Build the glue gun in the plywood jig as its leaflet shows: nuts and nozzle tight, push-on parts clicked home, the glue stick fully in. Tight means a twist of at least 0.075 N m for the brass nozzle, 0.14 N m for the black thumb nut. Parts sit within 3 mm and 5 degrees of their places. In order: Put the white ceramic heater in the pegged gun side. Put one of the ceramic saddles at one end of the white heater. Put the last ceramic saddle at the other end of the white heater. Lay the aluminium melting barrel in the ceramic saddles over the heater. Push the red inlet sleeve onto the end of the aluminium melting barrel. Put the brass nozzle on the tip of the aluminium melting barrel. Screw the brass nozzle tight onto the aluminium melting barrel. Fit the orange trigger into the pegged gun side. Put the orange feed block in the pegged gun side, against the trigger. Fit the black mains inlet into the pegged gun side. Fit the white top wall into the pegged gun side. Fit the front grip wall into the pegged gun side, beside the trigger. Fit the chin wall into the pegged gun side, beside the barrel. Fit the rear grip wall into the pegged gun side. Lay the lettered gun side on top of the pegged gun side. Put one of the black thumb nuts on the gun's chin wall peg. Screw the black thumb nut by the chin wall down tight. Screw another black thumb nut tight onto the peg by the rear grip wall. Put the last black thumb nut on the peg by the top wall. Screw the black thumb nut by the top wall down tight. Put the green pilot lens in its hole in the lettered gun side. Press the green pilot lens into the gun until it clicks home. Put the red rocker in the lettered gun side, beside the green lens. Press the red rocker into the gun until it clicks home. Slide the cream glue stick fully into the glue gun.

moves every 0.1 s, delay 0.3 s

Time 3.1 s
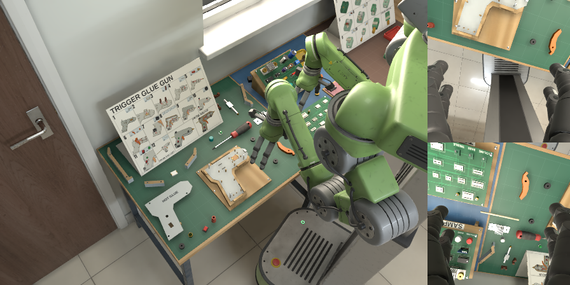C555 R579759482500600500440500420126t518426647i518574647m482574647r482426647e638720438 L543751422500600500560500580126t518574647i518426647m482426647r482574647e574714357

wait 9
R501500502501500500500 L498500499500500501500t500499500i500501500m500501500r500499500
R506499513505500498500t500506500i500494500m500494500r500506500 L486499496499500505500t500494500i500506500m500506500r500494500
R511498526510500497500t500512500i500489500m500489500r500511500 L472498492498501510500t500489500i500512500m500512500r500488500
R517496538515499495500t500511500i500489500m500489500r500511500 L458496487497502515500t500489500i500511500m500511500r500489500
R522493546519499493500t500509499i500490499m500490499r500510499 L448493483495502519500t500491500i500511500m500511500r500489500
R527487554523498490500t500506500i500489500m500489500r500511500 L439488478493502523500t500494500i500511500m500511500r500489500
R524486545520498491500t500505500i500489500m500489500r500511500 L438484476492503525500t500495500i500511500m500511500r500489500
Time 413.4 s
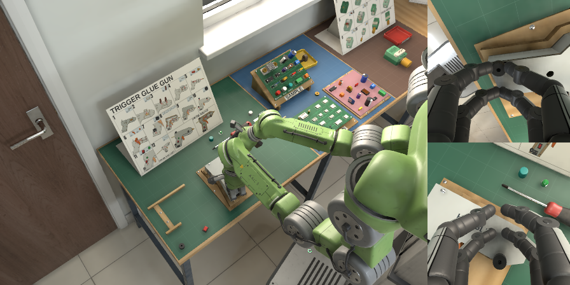C555 R513795453451585521538499593006t518489647i518510646m482511647r482489647e616734413 L515797408507600502471500596012t519513646i518485646m482497643r482506644e559730346

Rr500497502 L502498504500474500500
Rm500501500 L501499504500467500500t500501499i500499499m500499499r500501499
L499499504500468501500t500501499i500499499m500498499r500501499
L499500502499479500500t500505499i500495500m500493500r500507500
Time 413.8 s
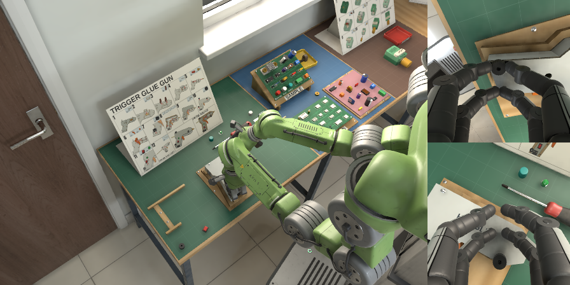C555 R513795453451585521538499593006t518489647i518510646m482511647r482489647e616734413 L516797408507600503454500589017t519516647i518483647m482495644r482508645e560729346

Lt499506500m500488502r500510502
L499500500500499500500m500488502r500510502
Lt499500501m500491502r500507502
Li500502500m500500501r500499501
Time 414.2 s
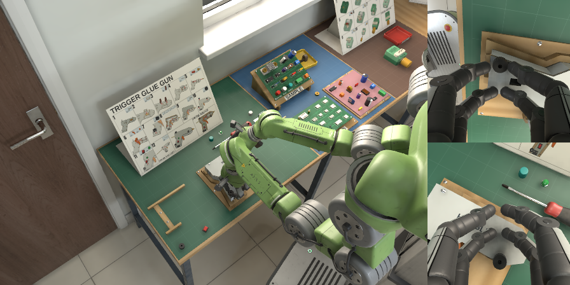C555 R513795453451584521538500593006t518489647i518510646m482511647r482489647e616734413 L515796410506600504429501570025t519521646i518480646m482488644r482514644e560728347

Rm500501501r500496502 Lt500492500i500508500
L499500499501500501500t500495500i500509501r500496501
Lt500495500i500504500m500504500r500496500
L499501500t500495500i500499500r500495500
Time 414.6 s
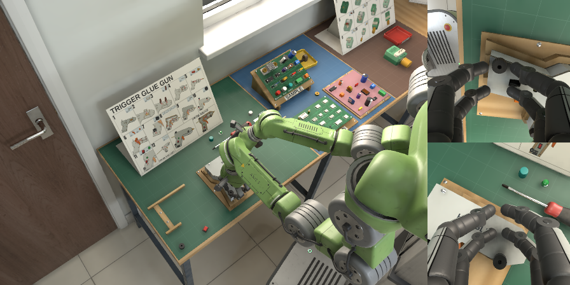C555 R513795453451584521538500593006t518489647i518510646m482511647r482489647e616734413 L515797410505600505429500570022t518520647i518481646m482483646r482518646e560728346

Lt500499500m500504501
Lt500492497i500517494m500511496r500487495
L501500499500503500500t500483492i500531485m500523488r500476487
L501500499500507500500t500476486i500539477m500530480r500469480
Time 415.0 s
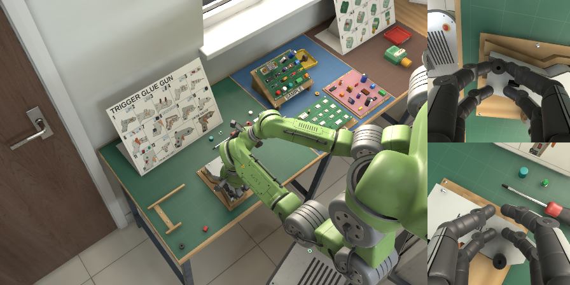C555 R514795453451584521538500593006t518489647i518510646m482511647r482489647e616734413 L515797410504600506429499570016t518515647i518482647m482486646r482513647e560729346

Rm500501500 L502499498500513500500i500537478m500525484r500475484
L502499498500518500500t500475486i500538478m500525484r500475484
L502499497500521500500t500475487m500525485
L502499497500520500500
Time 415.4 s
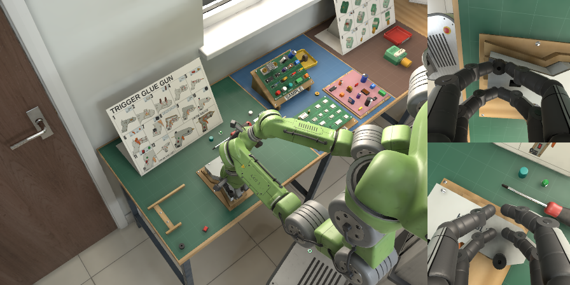C555 R513795453451584521538500593006t518489647i518510646m482511647r482489647e616734413 L515797409505600505434499575012t518514646i518486646m482494643r482504642e560729346

L501499498500513500500
hold
hold
hold
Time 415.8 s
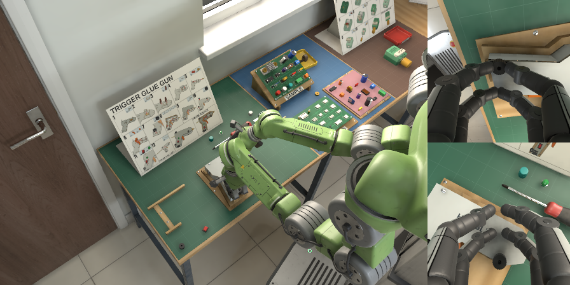C555 R513795453451585521538500593006t518489647i518510646m482511647r482489647e616734413 L516797408506600504458499591012t519514646i518486646m482494643r482504642e560730346

L501499499500508501500
L502499498499514501500
L502499498499511500500
hold
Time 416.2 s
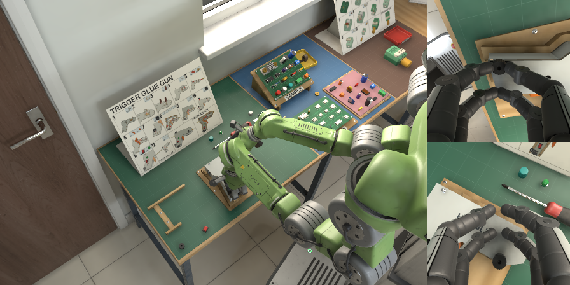C555 R513795453451584521538500593006t518489647i518510646m482511647r482489647e616734413 L515797408506600503459499591012t519514646i518486646m482494643r482504642e560730346

hold
Lt500480491i500529485m500520489r500481489
L500498500500498501500t500493497i500511496m500507497r500493497
L500498502500486501500t500501500i500499500m500499500r500501500
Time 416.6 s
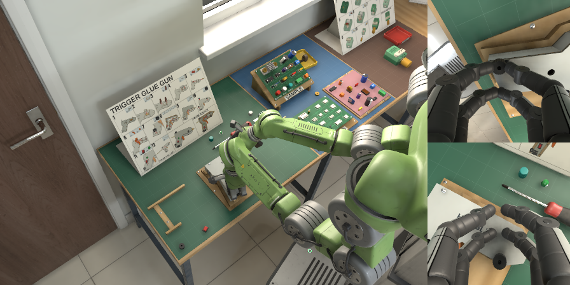C555 R513795453451585521538500593006t518489647i518510646m482511647r482489647e616734413 L516797408507600502471500596012t519514646i518486646m482494643r482504642e560730346

L499499504500474500500t500501500i500499500r500501500
L498499504501467500500t500501500i500499500m500499500r500501500
L497499504501468500500t500501500i500498500m500498500r500502500
L499500502500480500500t500505499i500495499m500493500r500508500
Lt500506499i500494499m500491502r500511502
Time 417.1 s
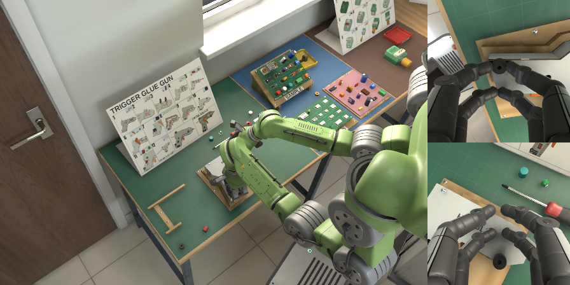C555 R513795453451584521538500593006t518489647i518510646m482511647r482489647e616734413 L515797409506600503448500586017t519517647i518484647m482492643r482506643e560729346

Rr500496501 L500500500500499500500t500504500i500496500m500491503r500511503
Lt500500501i500499500m500493502
Li500503500m500500501r500501501
Rr500496502 Lt499493500i500505500m500503501r500497501
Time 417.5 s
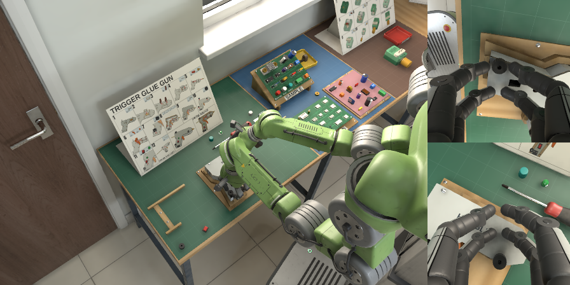C555 R513795453451584521538500593006t518489647i518510646m482511647r482489647e616734413 L515797410505600505429500571025t519521646i518480646m482486644r482513644e560728346

L500500500t499494500i500505500
Rm500501501 Lt500494500i500505500m500505500r500496500
Lt500495500i500505500r500495500
Lt500491496i500513495m500513495r500488495
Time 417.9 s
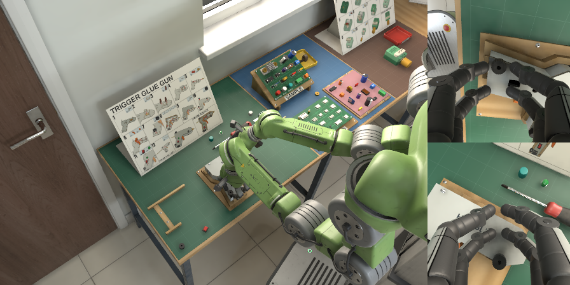C555 R513795453451584521538500593006t518489647i518510646m482511646r482489646e616734413 L515797410505600505429500571021t518518647i518481647m482483647r482517646e560728346

Lt500482491i500526487m500524488r500476488
Rm500501501r500497502 L501500499500503500500t500475486i500536479m500531481r500470481
L501500499500507500500m500525484r500475485
L502499498500513500500t500475487i500536480m500525484r500475485
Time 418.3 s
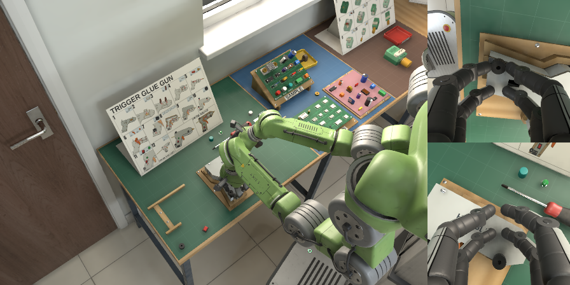C555 R513795453451584521538499593006t518489647i518510646m482511646r482489646e616734413 L515797410505600505429500571016t518515647i518483647m482489645r482511645e559728346

L502499497500518500500
L502500496500521500500t500478489i500533482m500522487r500478487
L501499497500520500500t500476488i500534481m500524485r500476486
L501499498500513500500t500475487i500535480m500525484r500475485
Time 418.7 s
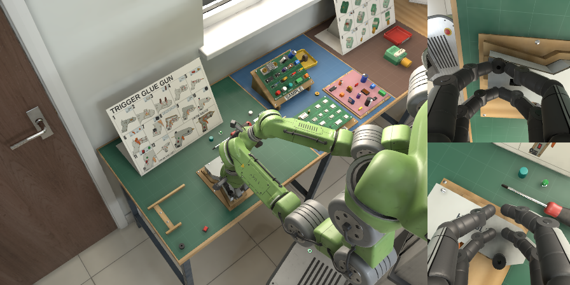C555 R513795453451584521538500593006t518489647i518510646m482511647r482489647e616734413 L515797409505600504440500580013t518514646i518485646m482495643r482505643e560729346

hold
Lr500475484
hold
Rm500502501 L500499499500501500500
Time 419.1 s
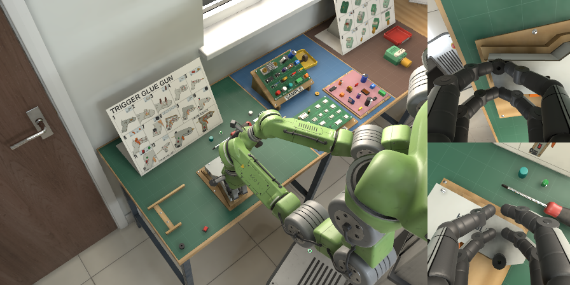C555 R513795453451584521538500593006t518489647i518510646m482511647r482489647e616734413 L515797408506600503459500591012t519513646i518485646m482495643r482505643e559729346

L501499498500507500500
L501499498500513500500
Rr500498502 L501500498499510500500
hold
L501499499500501501500
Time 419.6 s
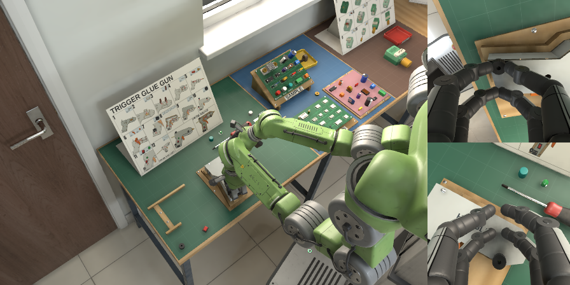C555 R513795453451585521538500593006t518489647i518510646m482511647r482489647e616734413 L516797408507600503465500594012t519513646i518485646m482495643r482505643e559730346

hold
Rm500502500r500497501
Lt499481491i501527486m500520489r500480489
Lt500493498i500510497m500507497r500493497
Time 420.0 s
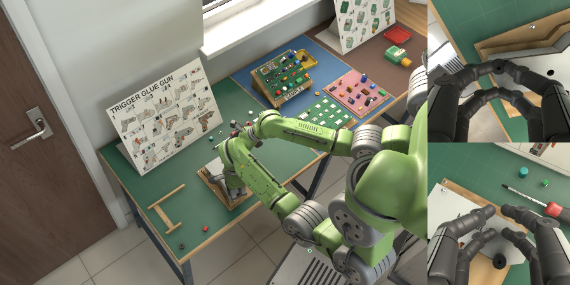C555 R513795453451585521538500593006t518489647i518510646m482511647r482489647e616734413 L516797408506600502471500596012t519513646i518485646m482495643r482505643e560730346

L500498500500498500500t500501500i500499500m500499500r500501500
L499499501500486499500t500501500i500499500
L499499503500474499500t500501499i500499499m500499499r500501499
Rm500501501 L498499504500467500500t500501499i500498499m500498499r500502499
L498500504500468500500t500504499i500495500m500493501r500508501
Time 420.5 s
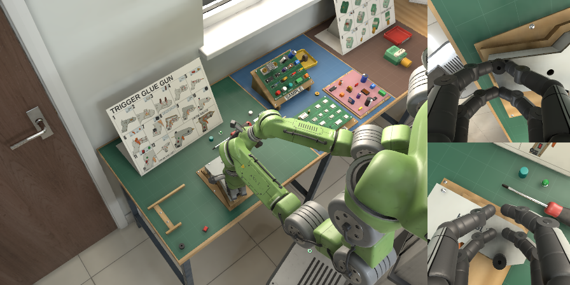C555 R513795453451585521538500593006t518489647i518510646m482511646r482489646e616734413 L516797408506600502468500595016t520516647i518484647m482493644r482507643e559730346

L499500502500480500500t499506500i500494501m500490503r500510503
Lt499503501i500496501m500490503r500510503
L500499500500499500500i500499500m500492502r500507502
hold
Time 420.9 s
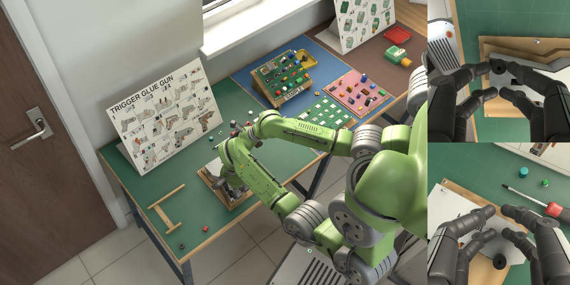C555 R513795453451584521538500593006t518489647i518510646m482511647r482489646e616734413 L515797409506600505431500572023t519519646i518480646m482489644r482512643e559728346

Lt500497500i500503500m500501501r500499501
L501500500500500501500t500494500i500508500m500504501r500497501
L501501501i500505500r500496500
Lt500494500i500505500m500505500r500495500
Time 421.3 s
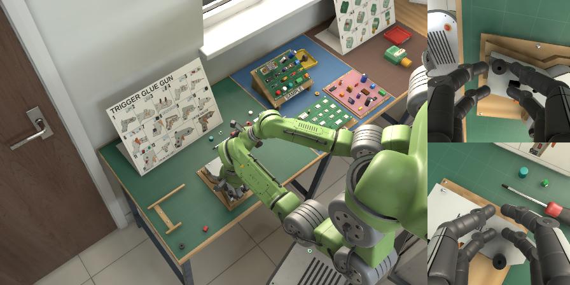C555 R513795453451584521538500593006t518489647i518510646m482511647r482489646e616734413 L515797409506600505429500570027t518521647i518478646m482480646r482520646e559728346

Lt500500499i500501500m500505500r500495500
Lt500494498i500509497m500508497r500493498
L501500499500501500500t500485493i500522490m500520490r500481491
L501500499500503500500t500476488i500533482m500529482r500471483
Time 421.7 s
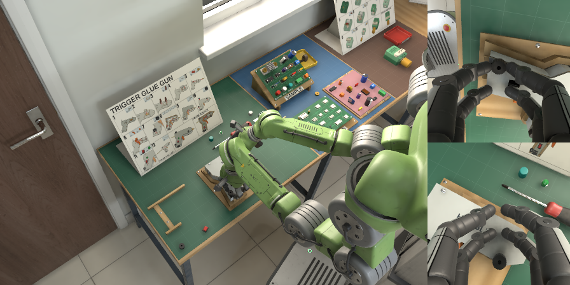C555 R513795453451584521538499593006t518489647i518510646m482511647r482489646e616734413 L515797410505600505429500570017t519516647i518483647m482485647r482515647e559728346

L501500499500506500500t500475487i500535480m500525484r500474484
L501499499500513500500t500474487i500535480m500525485
L502499498500519500500m500524485
L502499497500521500500
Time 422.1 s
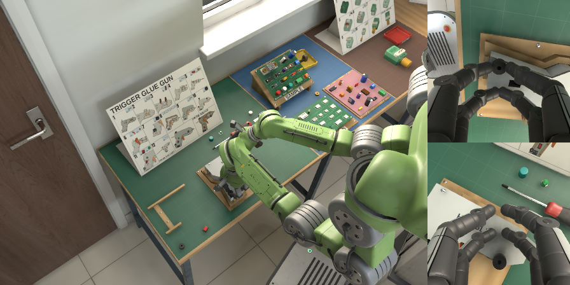C555 R513795453451585521538500593006t518489647i518510646m482511647r482489647e616734413 L515797409505600505431500572013t519514646i518485646m482496642r482506643e560729346

L502499497500520500500t499475487
L501499498500513500500
hold
hold
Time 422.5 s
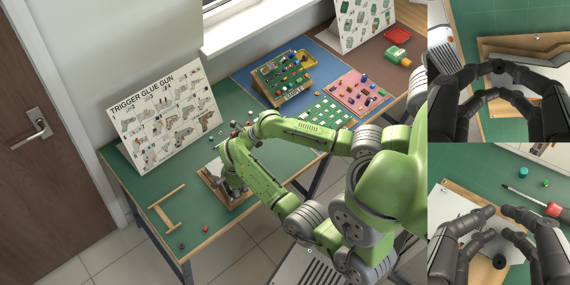C555 R513795453451585521538500593006t518489647i518510646m482511647r482489647e616734413 L515797409506600503452500588013t519514646i518485646m482496642r482506643e560729346

L501500499500508500500
L502500498499515500500
L501499498499512500500
Rr500498502
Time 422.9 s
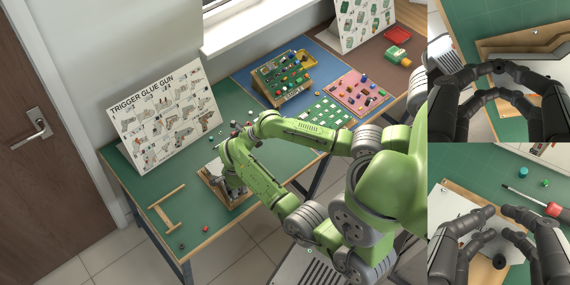C555 R513795453451585521538500593006t518489647i518510646m482511647r482489647e616734413 L515797408506600503459500591013t519514646i518485646m482496642r482506643e559730346

hold
hold
Rr500497502 Lt500487495i501519492m500513494r500487494
Lt501500500i500501500m500501500r500499500
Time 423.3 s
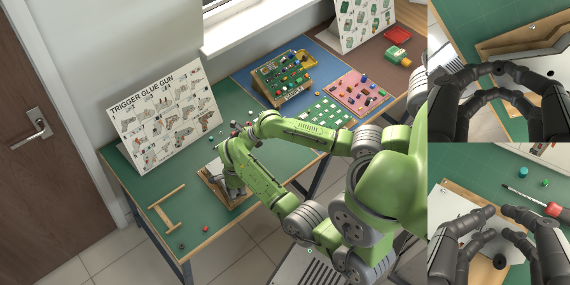C555 R513795453451585521538499593006t518489647i518510646m482511647r482489647e616734413 L515797407507600501472501596012t519513646i518485646m482496642r482506643e559730347

Lt500501500i500499500m500499500r500501500
Lt500501499i500499499m500499499r500501499
L501500500t499501499i500499499m500499499r500501499
Lt500502500i500498500m500498500r500502500
Lt499506500i500495500m500490502r500508502
Lm500489503r500510502
Lt499503500i500498500m500490503r500510502
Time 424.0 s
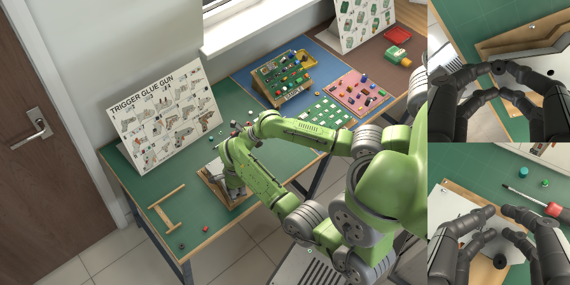C555 R513795453451585521538500593006t518489647i518510646m482511647r482489647e616734413 L516797408507600501472501596018t519516646i518482646m482493643r482508643e559730347

Rr500496501 Lm500493502r500506502
Lr500504501
Lr500502501
hold
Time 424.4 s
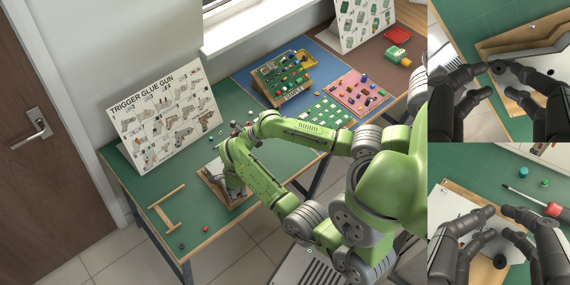C555 R513795453451585521538500593006t518489647i518510646m482511647r482489647e616734413 L516797408507600501472501596028t518522646i518478646m482483645r482517645e559730347

hold
Rm500501501
hold
Rr500497502
hold
Rr500498502
L500500501501493500500
Rm500502500 L500499502501479500500
L499499503501469500500
Rr500497501 L499500503500466500500
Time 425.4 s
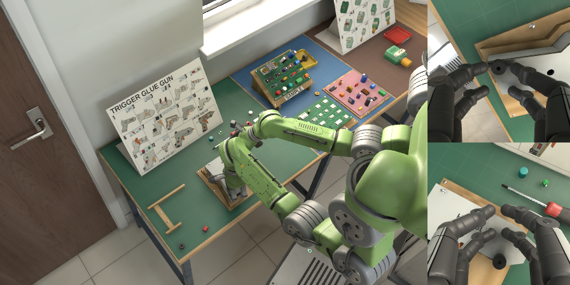C555 R514795453451585521538499593006t518489647i518510646m482511647r482489647e616734413 L516797408507600501471501596027t518522646i518478646m482479646r482521647e559730346

L498499503500474500500
L499499502500487500500
hold
Rm500501501 L501500500
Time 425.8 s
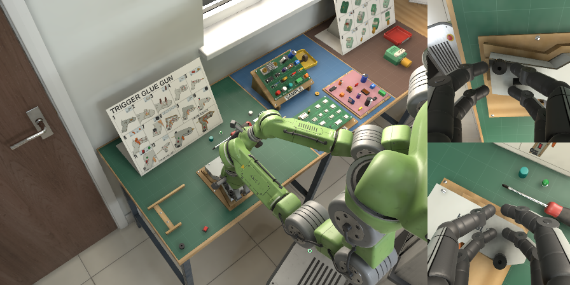C555 R513795453451585521538500593006t518489647i518510646m482512646r482489646e616734413 L515797409505600505434500575027t518522646i518478646m482479646r482521647e560729346

hold
Rr500497502
Rm500501501 Lt500498500i500502500m500502500r500497500
L500500500t500493500i500508500m500504500r500495500
Lt500491500i500506500r500495500
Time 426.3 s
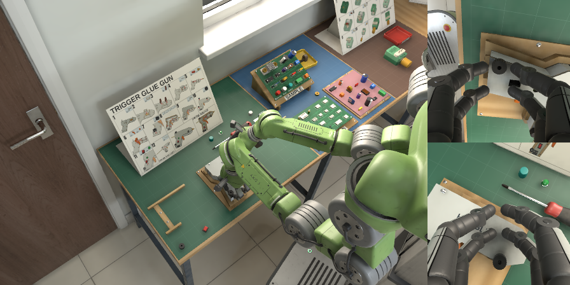C555 R513795453451584521538500593006t518489647i518510646m482511646r482489646e616734413 L515797409505600505430500571027t518522646i518479646m482479646r482521647e560729346

Lt500496500m500504500r500495500
Rm500501501 Lt500501500i500499500m500504500r500495500
Lm500504500r500495500
Lm500504500r500495500
Lm500504500r500495500
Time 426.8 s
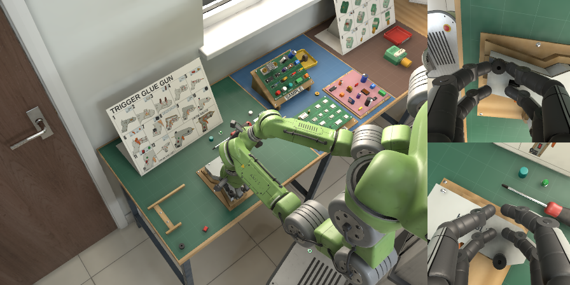C555 R513795453451585521538500593006t518489647i518510646m482511647r482489647e616734413 L515797410505600505430500571016t518516647i518483647m482484646r482515647e560729346

Lm500504500r500495500
Lm500504500r500495500
Lm500504500r500495500
Lm500504500
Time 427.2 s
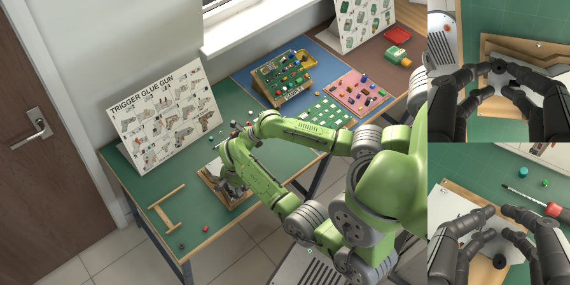C555 R514795453451585521538499593006t518489647i518510646m482511647r482489647e616734413 L515797409505600505430500571018t518517646i518483647m482488646r482510647e560729346

Lm500505500
Lt500490497i500514495m500514494r500485493
Lt500498500i500502500m500503499r500498499
Lt500497499i500505499m500507497r500492497
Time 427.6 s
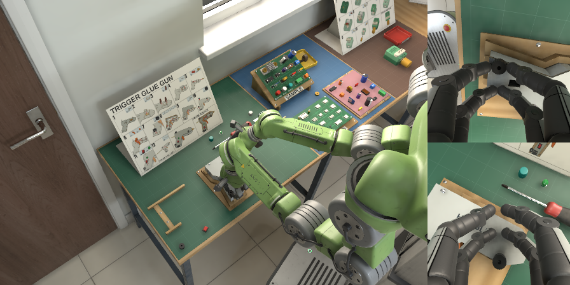C555 R514795453451585521538499593006t518489647i518510646m482511647r482489647e616734413 L515797409505600505430500571018t518517646i518483647m482492647r482506647e560729346

Rr500498501 Lt500487494i500519491m500522488r500478487
Rm500501500 Lt500477488i500533481m500534477r500465476
Lt500474486i500536478m500538473r500462472
Lr500462472
hold
L501499500500502501500
L501499499500506501500
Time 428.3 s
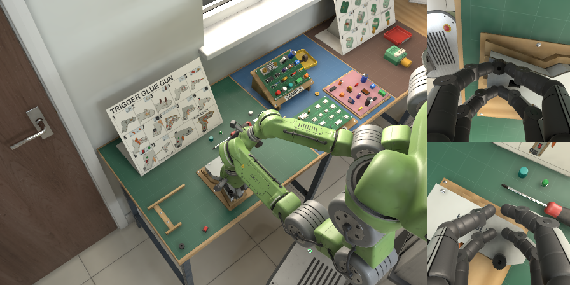C555 R513795453451585521538500593006t518489647i518510646m482511646r482489646e616734413 L515797409505600505430500571012t518514645i518486645m482494646r482504646e560729346

L502499498500513500500
L502499498499519500500
L502499497499521500500
L502499497500520500500
Rr500498502 L501499498500513500500
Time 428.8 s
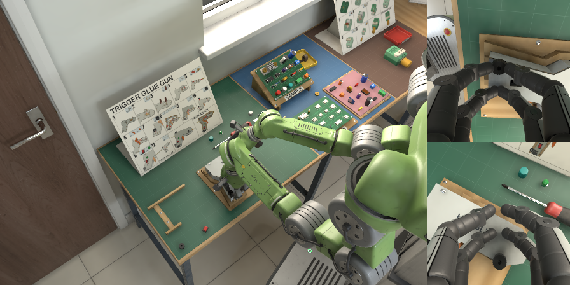C555 R513795453451585521538500593006t518489647i518510646m482511646r482489646e616734413 L515797409505600505437499577012t518514646i518486645m482494646r482504646e560729346

Rm500501501 L501500499
L501500499500501500500
hold
hold
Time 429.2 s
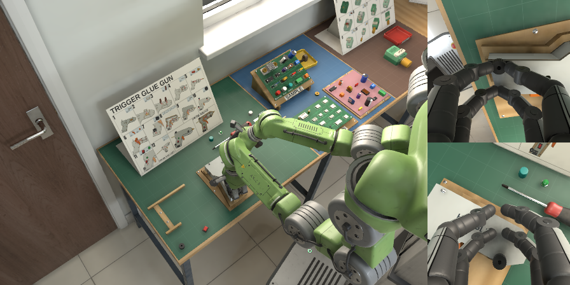C555 R513795453451584521538500593006t518489647i518510646m482511646r482489647e616734413 L516797408506600503459500591012t519514645i518486645m482494646r482504646e560730346

L501499499500508500500
Rr500497501 L501499498499514500500
L501499498499511500500
L501499499500505500500
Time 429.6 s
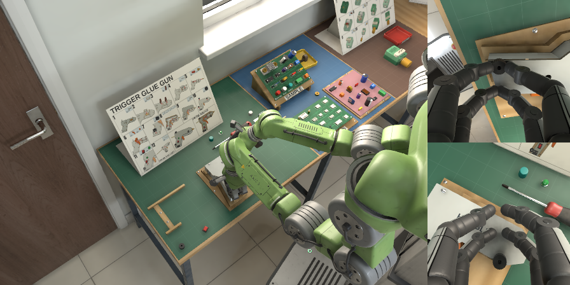C555 R513795453451585521538500593006t518489647i518510646m482511647r482489647e616734413 L516797408506600503460500592012t519514646i518486645m482494646r482504646e560730346

hold
Rm500501500
Lt499481491i501528486m500529482r500470481
Lt500493497i500510496m500511495r500489495
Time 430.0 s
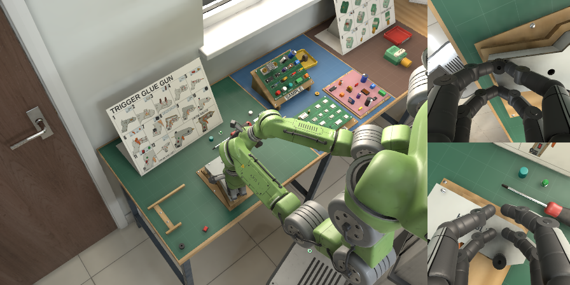C555 R513795453451585521538500593006t518489647i518510646m482511647r482489647e616734413 L516797408507600502472500596012t519514645i518486645m482494646r482504646e560730346

Lt500501500i500499500m500499500r500501500
Rm500500501 Lt500501500
Lt500501500i500499500m500499500r500501500
Lt500502500i500499500m500499500r500501500
Lt499506500i500495500m500494500r500506500
Lt499508500i500492500m500487499r500513499
Lt499505500i500494500r500514499
